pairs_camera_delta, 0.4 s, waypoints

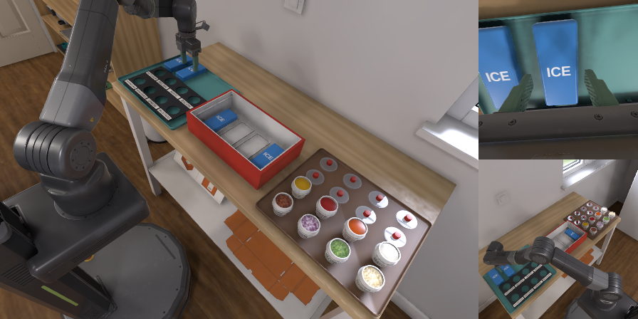R -215 -414 1150, -7 64 77, 69 59 -42, 70. Base. Camera 689, 7 -64 -77

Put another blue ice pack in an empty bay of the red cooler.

position x=+1 y=+16 z=+23 rotation rx=+0.1 ry=+0.0 rz=+0.0 | base forward=+0 left=+0 turn_left=+0.0
